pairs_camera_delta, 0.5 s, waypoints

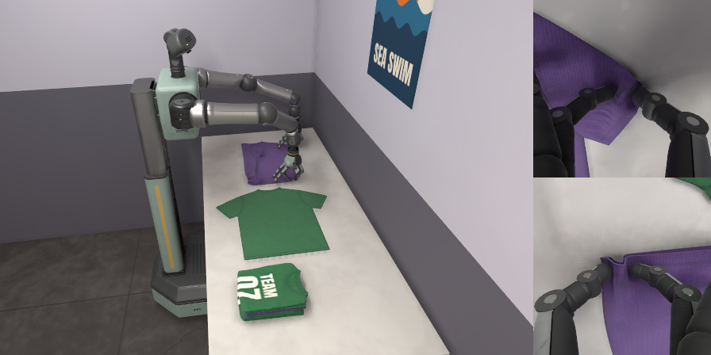R 140 1 2072, 1 84 55, -99 9 -12, 19, tips 0 -21 143, 23 98 133, 0 16 144, -23 97 134. L 169 -203 2389, 2 84 54, 99 -10 12, 17, tips 0 20 143, 23 -93 137, 0 -15 144, -23 -97 134. Base. Camera 1939, -1 -84 -54

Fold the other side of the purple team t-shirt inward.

R: position x=-7 y=+3 z=+1 rotation rx=+0.0 ry=+0.0 rz=+0.1 grip=-18 thumb thumb_x=+0 thumb_y=+8 thumb_z=-2 index index_x=+0 index_y=-9 index_z=+7 middle middle_x=+0 middle_y=-9 middle_z=-1 ring ring_x=+0 ring_y=-9 ring_z=+6 | L: position x=-8 y=+3 z=+1 rotation rx=+0.0 ry=-0.1 rz=+0.1 grip=-17 thumb thumb_x=+0 thumb_y=-8 thumb_z=-1 index index_x=+0 index_y=+3 index_z=+2 middle middle_x=+0 middle_y=+9 middle_z=-1 ring ring_x=+0 ring_y=+8 ring_z=+6 | base forward=+0 left=+0 turn_left=+0.0
